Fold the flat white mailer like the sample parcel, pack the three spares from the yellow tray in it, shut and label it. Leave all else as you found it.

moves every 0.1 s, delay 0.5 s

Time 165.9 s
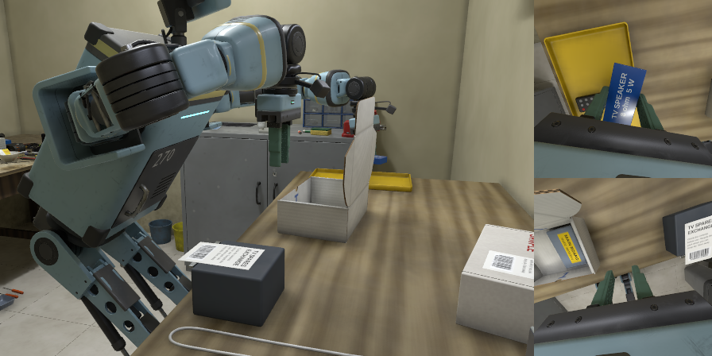C514 R504542455500600500461500408032e458505397 L573566578514598489438501422048e511514641

L481502442499495501500e524492455
L483503441499495501500e522491452
L484503442500495500500
L485504441500495500500
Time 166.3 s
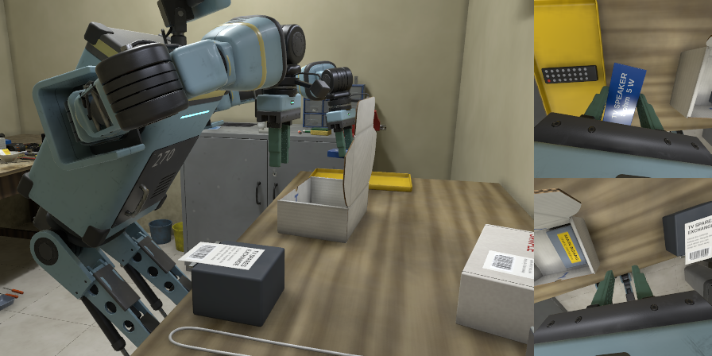C514 R504542455500600500461500408032e458505397 L554560561516598492449501414048e515510635

L485506442499496500500
L489508454499498500500e508501455
L494509469e504501469
L498506485e501499486
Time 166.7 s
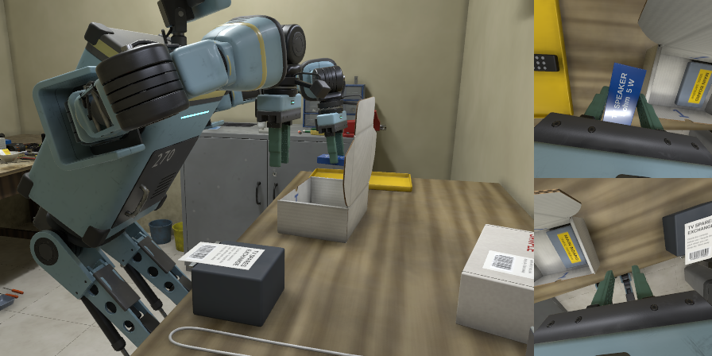C514 R504542455500600500461500408032e458505397 L546561537515599493456500410048e525507614

L500502496e500499497
L501499500e500500500
Le500500501
hold
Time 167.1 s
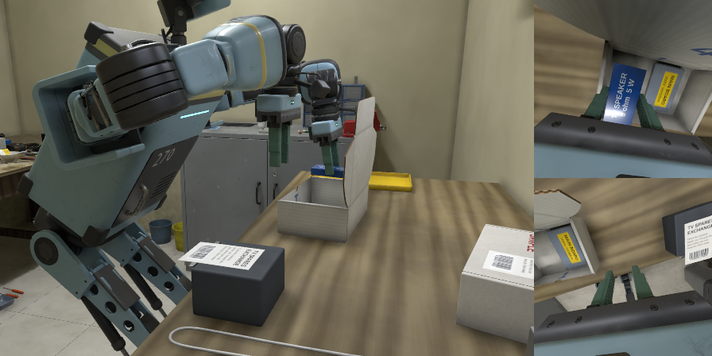C514 R504542455500600500461500408032e458505397 L540564515516599494460500408048e528507595

hold
L500513500500499500490
L500527500
L500537500
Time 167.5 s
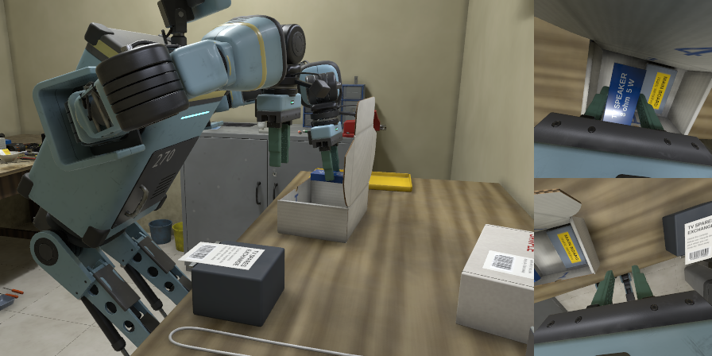C514 R504542455500600500461500408032e458505397 L540565512516599493460500408048e528507594

L501538500
L500534500
L500525500500500499500
L500516501e500505499
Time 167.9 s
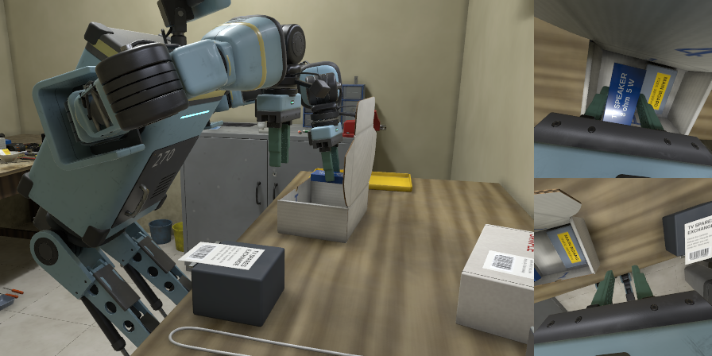C514 R504542455500600500461500408032e458505397 L540569512516599493461500408048e529510593

L500509500500500500511
L500504500
hold
hold
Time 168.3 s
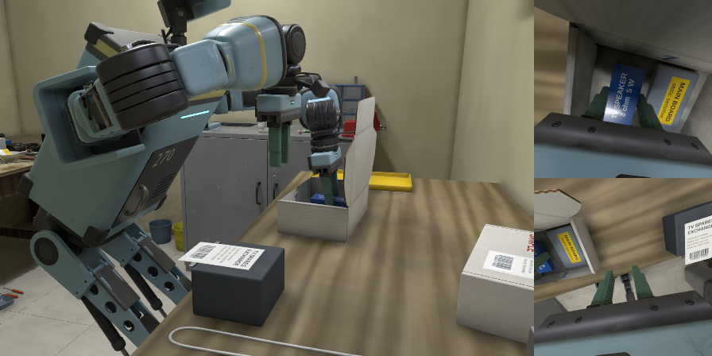C514 R504542455500600500461500408032e458505397 L540584512516599493461500408048e530518593

hold
hold
L498474500
L497449502500501500503
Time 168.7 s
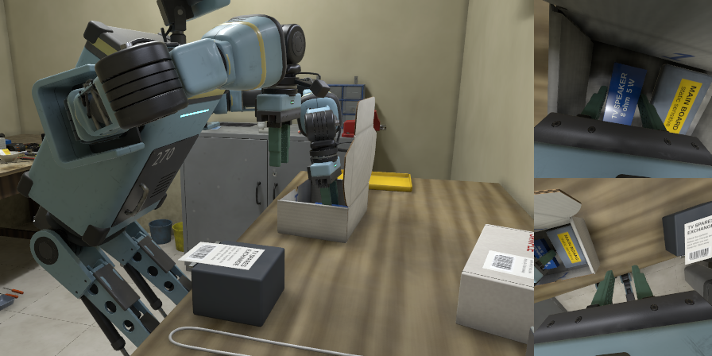C514 R504543455500600500461500408032e458505397 L540587512516598493461500408059e530519592

Re500501500 L498441510500503500500e496468513
L501449521501505500500e494473522
L508466536501510501500e492485537
L513483550502514501500e489495549
L516495558502516501500e486503553
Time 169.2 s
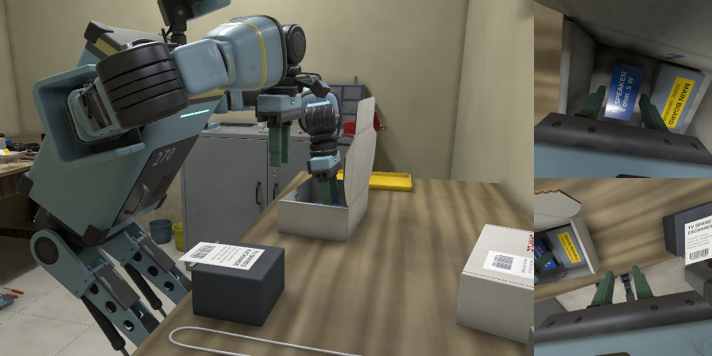C514 R504542455500600500461500408032e458505397 L539576513516598493460500408062e529513594

L517498559502516501500e484508550
L518499558502516501500e481507547
L518500557503517501497e479507544
L519501557503520501500e479508538
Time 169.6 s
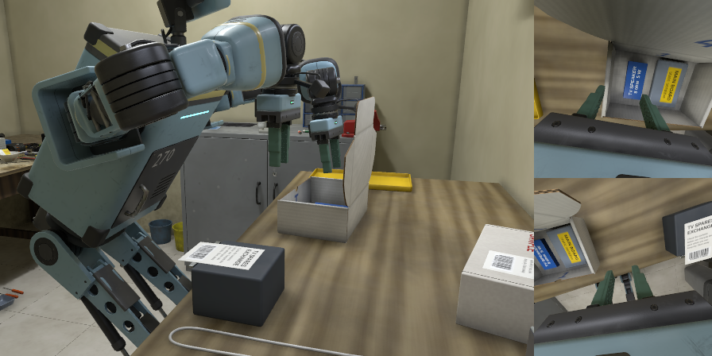C514 R504543455500600500461500408032e458505397 L542561527514599493448501415062e526506609

L522502554503523501500e481508531
L523507548503526501500e486508521
L524509542504529501500e491506513
L524510537504530501500
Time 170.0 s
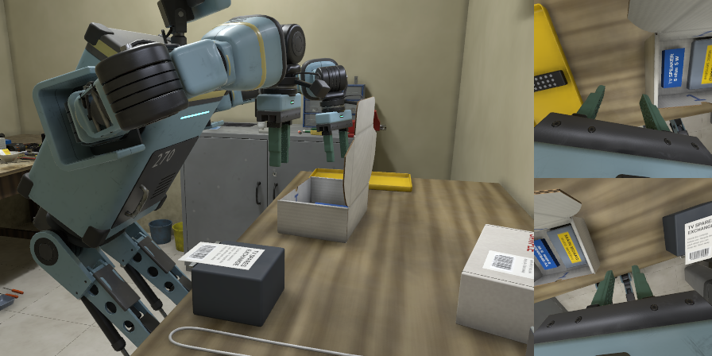C514 R504543455500600500461500408032e458505397 L550560552511599492429502430059e518509630

L523509534504530501496
L523510534504529501500
L523511534504529501500
L522516532504528501500
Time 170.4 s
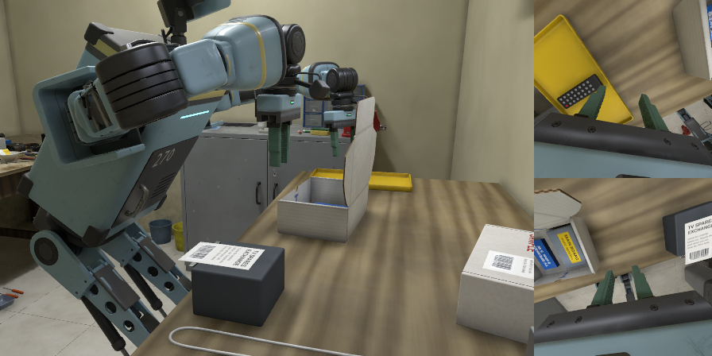C514 R504542455500600500461500408032e458505397 L560563574506600493408503462059e511513640

L519520528503525501500
L512514516502515500500
L504505505
hold
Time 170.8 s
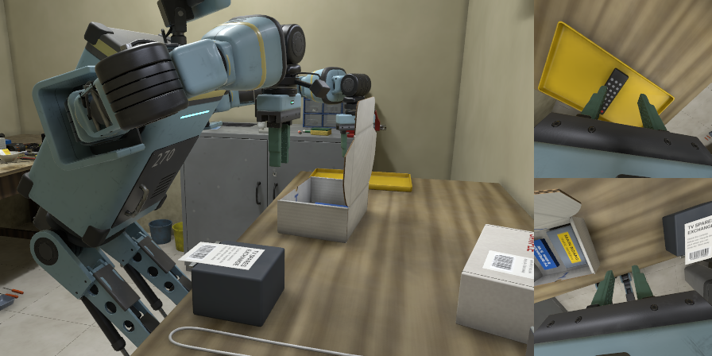C514 R504542455500600500461500408032e458505397 L570567588501600497400502504055e511515641

hold
hold
L499517500e498502502
L497532501e499508502
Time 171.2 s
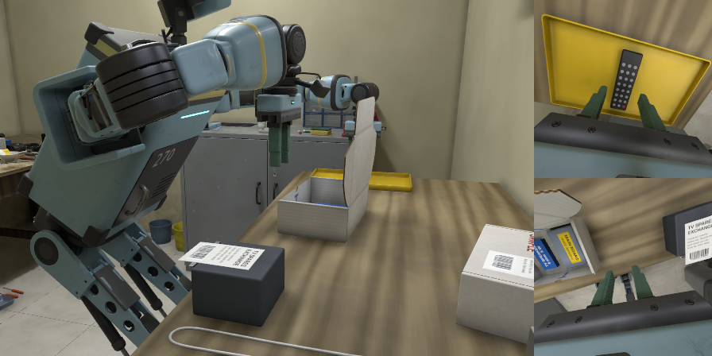C514 R504542455500600500461500408032e458505397 L576573596500600500404500528055e512518640

L497532501e500510501
L499523501
L500514500
L500509500
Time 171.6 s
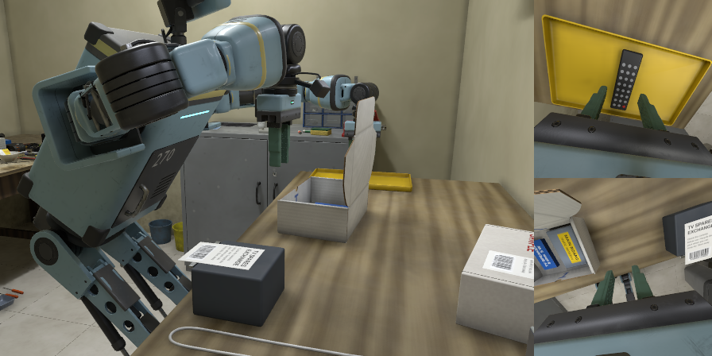C514 R504542455500600500461500408032e458505397 L575575596500600500404500528055e512518641

L500504500
L500502500
hold
L500500500500500500494
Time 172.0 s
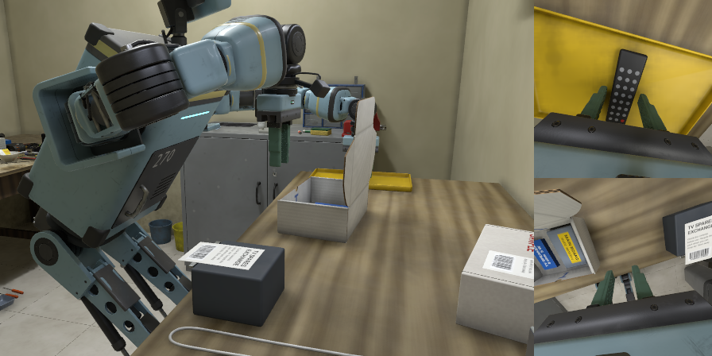C514 R504542455500600500461500408032e458505397 L575586596500600500404500528055e512522641

hold
L500499500500500500494
hold
L500499500500500500494
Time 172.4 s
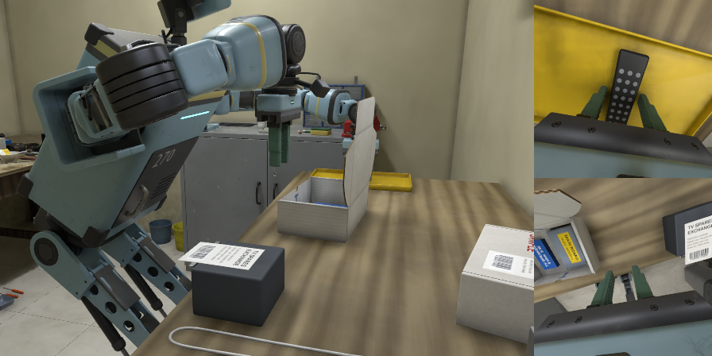C514 R504542455500600500461500408032e458505397 L575587596500600500404500528055e512522641

L500500500
L500500500500500500494
hold
hold
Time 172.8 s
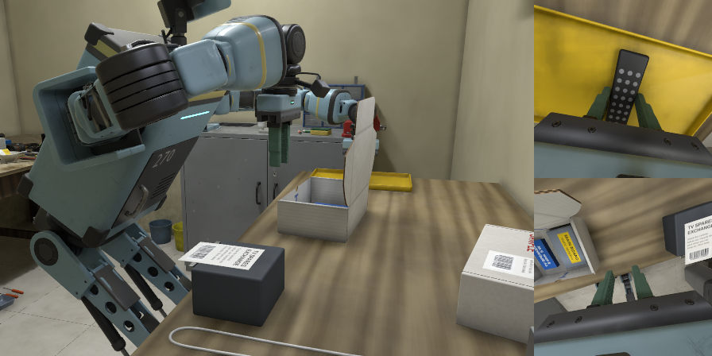C514 R504542455500600500461500408032e458505397 L575587596500600500404500528044e512522641

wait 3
L497478495500501500500
L492457488
L483456474500502500500e501483498
L476468463500503500500e503485495
L473475457500504500500e507488490
L472477455500504501500e509489488
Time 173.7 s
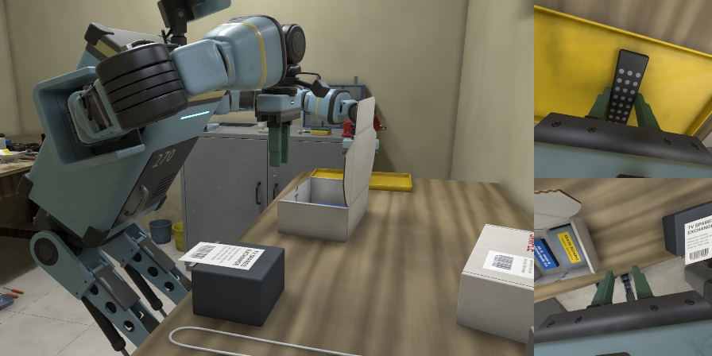C514 R504543455499600500461500408032e458505397 L574584596500600500404500528041e511521641

L471480454500503501500e511491483
L472482453500503501500e513490479
L475488451e515490474
L478494448500502500500e517491468
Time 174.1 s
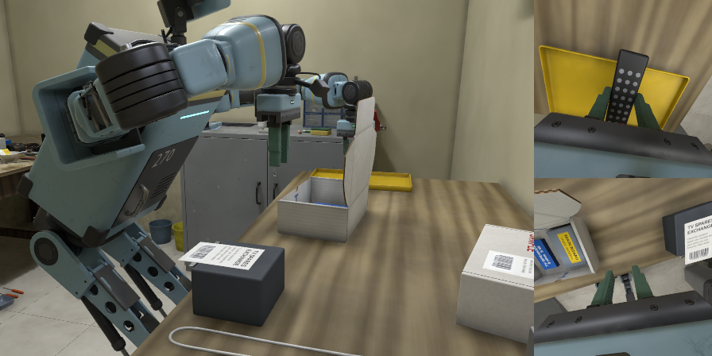C514 R504542455500600500461500408032e458505397 L565568582501600500405501532041e512515639

L480500447e518495463
L481501446499501500500e517496460
L481502445499501500500e515497459
L482502446e514499454
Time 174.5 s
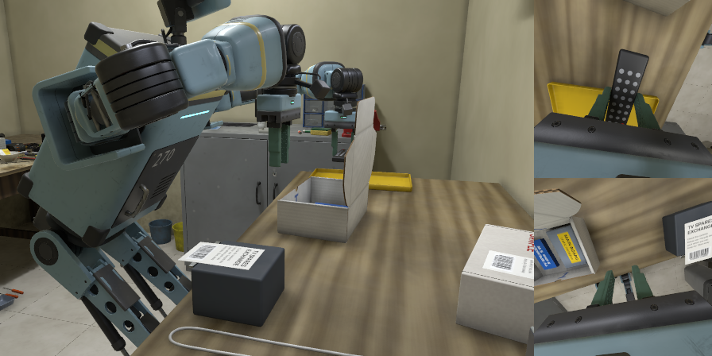C514 R504542455500600500461500408032e458505397 L553561561500600500407500536041e518510630

L482502446500501500500e511498453
L482502446e508497451
L481504446499501500500e505498449
L482506449499501500500
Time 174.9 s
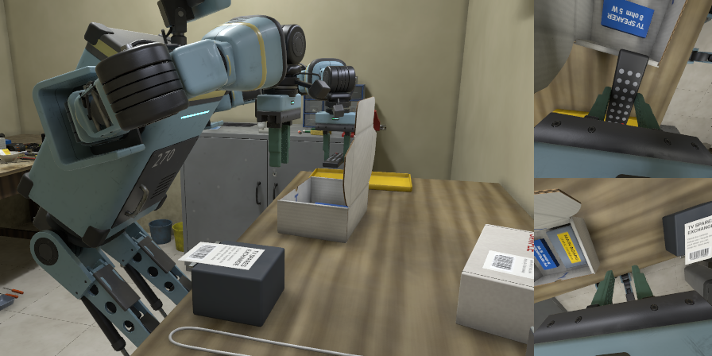C514 R504542455500600500461500408032e458505397 L544561538501600500407500538041e525508613

L485508461
L490508475
L495505489
hold
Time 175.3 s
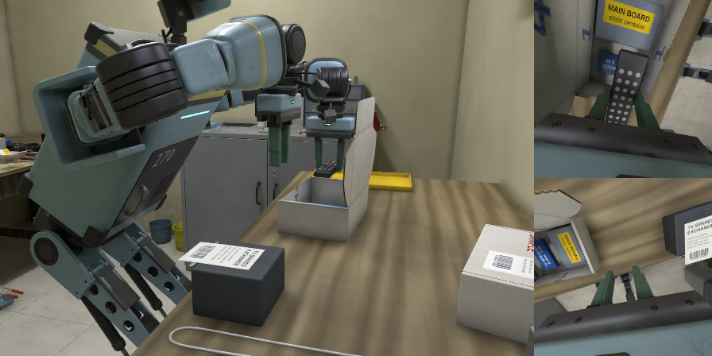C514 R504542455500600500461500408032e458505397 L536562514500600500408500539041e529507592

hold
hold
hold
L500504500501501501490
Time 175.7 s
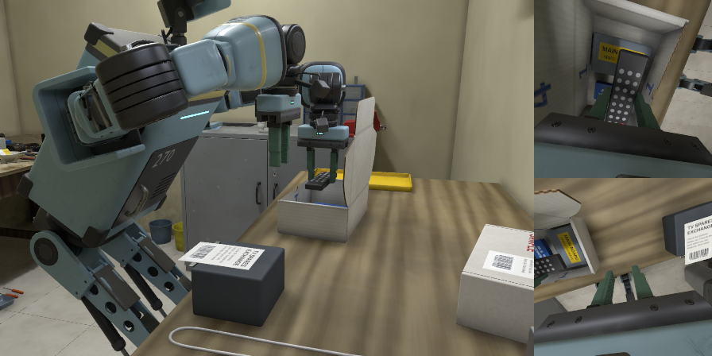C514 R504542455500600500461500408032e458505397 L531565502501600500408501539041e529509580

L499511500
L499524499
L500534500e502516499
L500534500e501513499
L500526500e501512499
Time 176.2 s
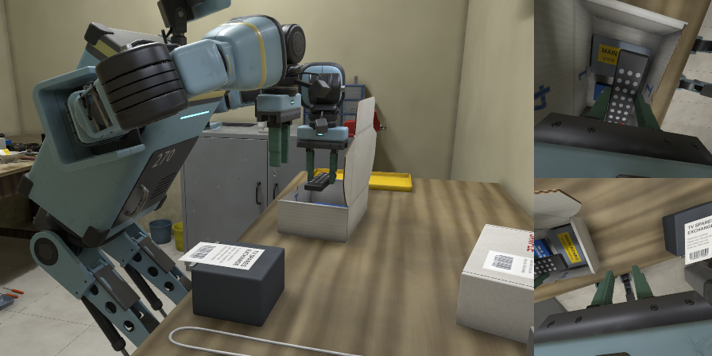C514 R504542455500600500461500408032e458505397 L531566502500600500408500540041e529509580

L500515500
L500511501500500500510
hold
hold
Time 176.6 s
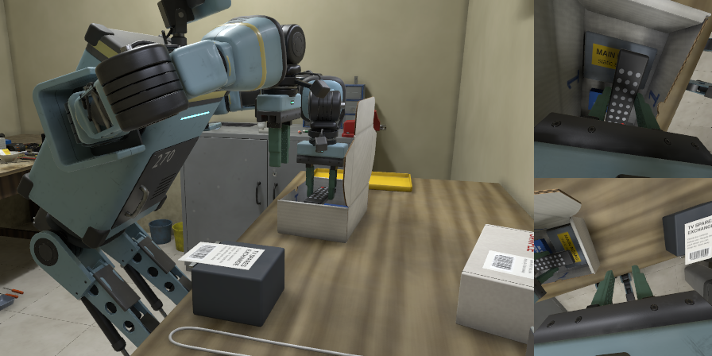C514 R504543455499600500461500408032e458505397 L531578502499600501408499540041e529515579

hold
hold
hold
L499475500
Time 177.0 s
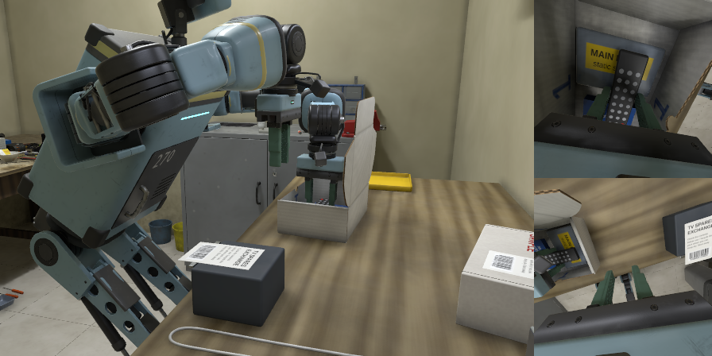C514 R504542455500600500461500408032e458506397 L531583502500600500408500540051e529518579

L498450502500500500496
L501444513498500501500e498470517
R501496502 L506453526497500502491
R506479514 L515466539495500502500
R511461525e520473523 L520479547493500503493
R514450531e522465530 L522485552493500503500
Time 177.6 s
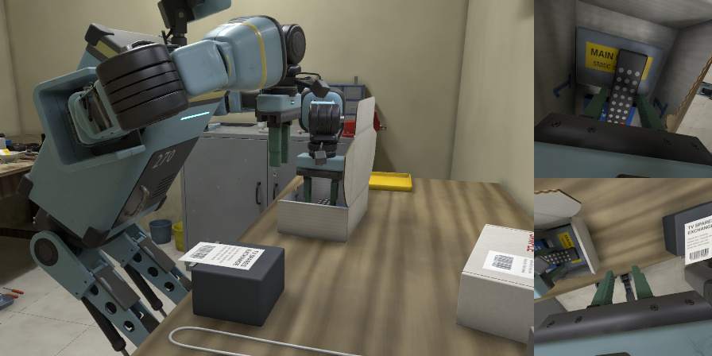C514 R504543455499600500461500408032e458506397 L531576502500600500408500540051e529513580

R515450532 L522486553493500503491
R523456530 L523486552493500503500e485505551
R534464528499501500500 L526486548492500504486e484504543
R545475524 L535484534491500504500
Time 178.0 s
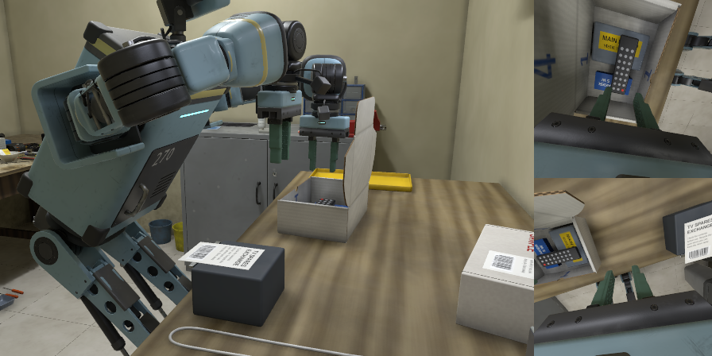C514 R505536459499600500461500408032e463499402 L535558515497600494408500540033e528507599

R552486520500500500500e524489545 L541484518490500504491
R554494512e522493545 L535488503492500504500
R552496507 L524491495495500502500
R542498500 L513495494497500500500
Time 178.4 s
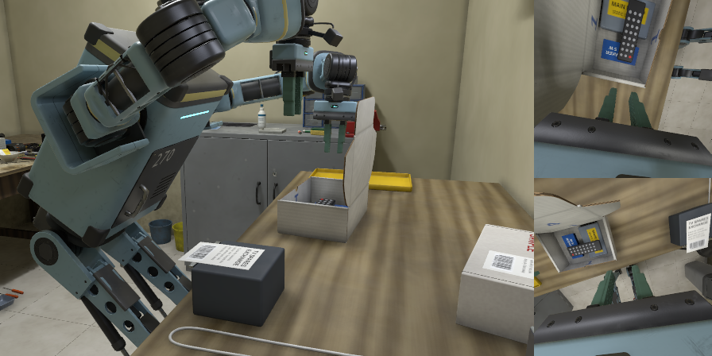C514 R514516472499600500461500408032e473487418 L545551537492598483408500540017e522510621

R530501494 L505498497
R518502493 L501500499500500500500
hold
hold
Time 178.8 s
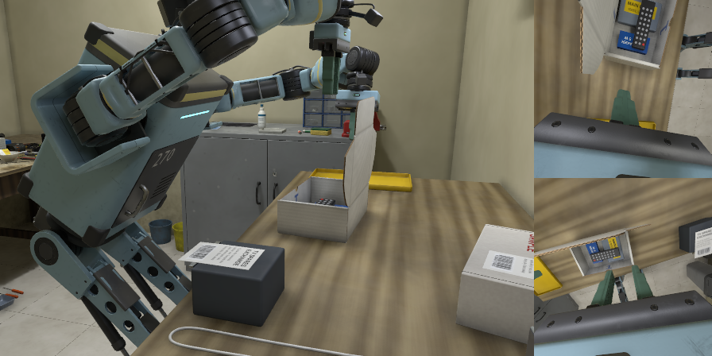C514 R536509479499600500460499408032e483484437 L560545544486595471408499540000e523511620

hold
hold
R502507502
R502513503
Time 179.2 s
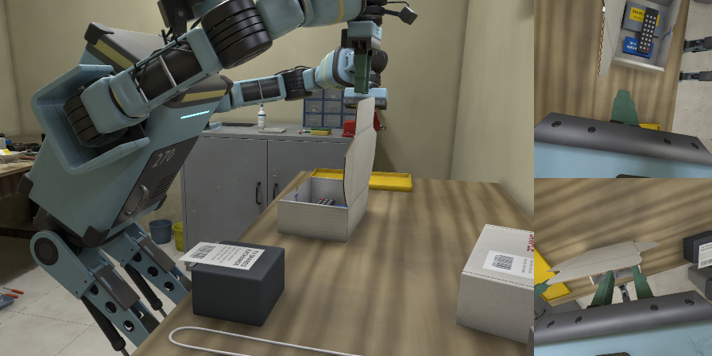C514 R548509478500600500460500408032e486485444 L562545543486594469408500540000e524511619

R500513503
R497508502500501500500
R492507504
R488508506
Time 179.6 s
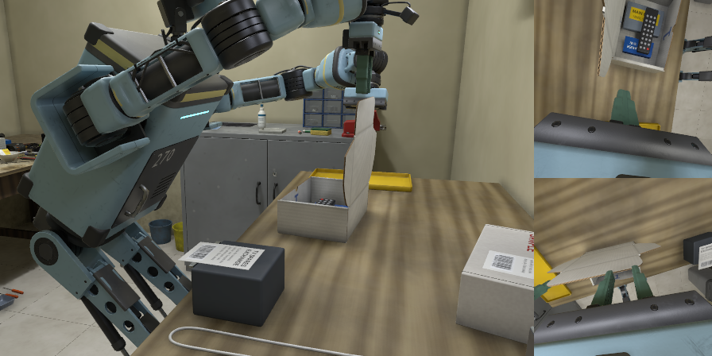C514 R548509478500600500460500408032e486485444 L562545543486594469408500540000e524511619

R486509506
R485510507
R485511507
R486512507
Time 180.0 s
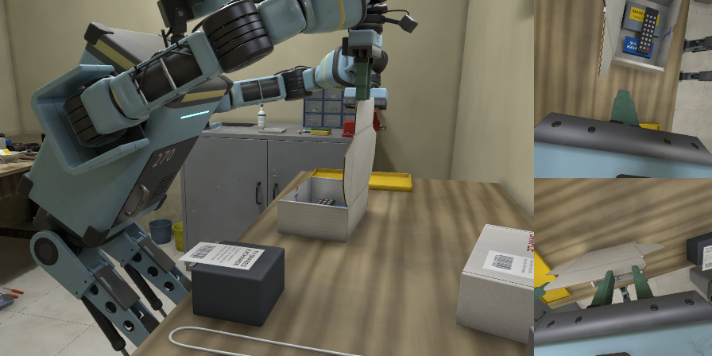C514 R547513479501600500460500408031e486486442 L562544543486594469408500540000e524511619

R489513506
R491513505
R491514505
R490515505e498503493
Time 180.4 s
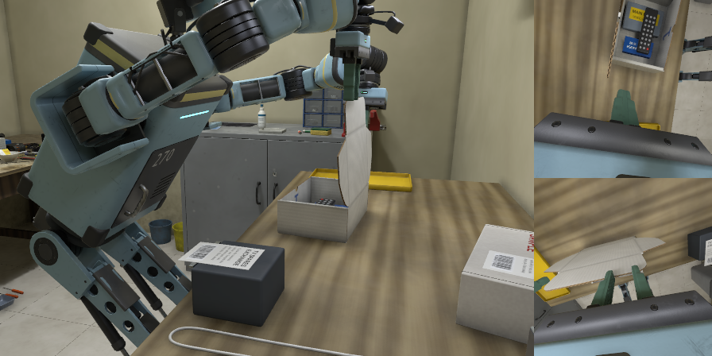C514 R540513482501600500459501409031e484486437 L562545543486594469408500540000e524511619

R491517505e498503493
R492519505
R491520505
R490518505
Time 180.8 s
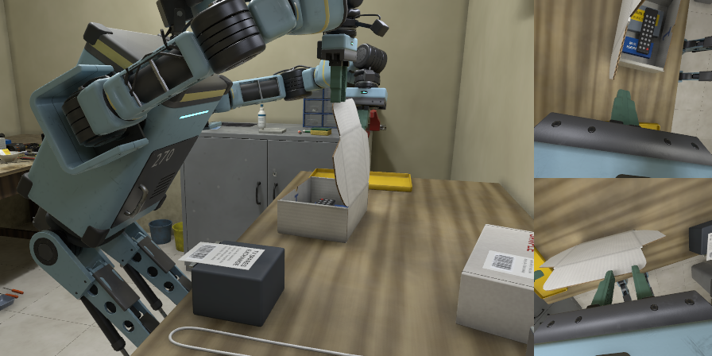C514 R535515484500600501459501409031e483487434 L562544543486594469408500540000e524511619

R491517505500500500500
R492518505
R494519504
R496520503500499500500
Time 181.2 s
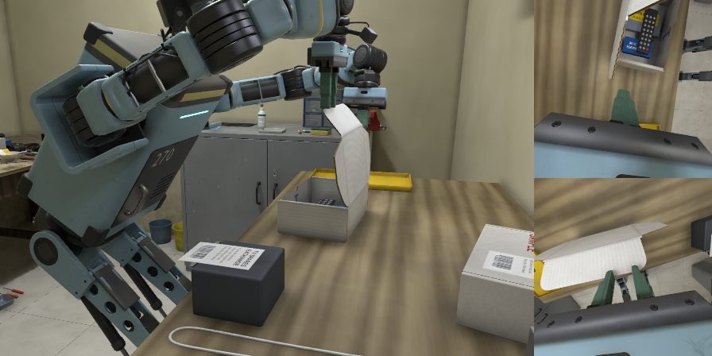C514 R530520487500600500459500409031e483488431 L562545543486594469408500540000e524511619

R499521501
R501522500 L500500500
R505523498
R508521497e502507499
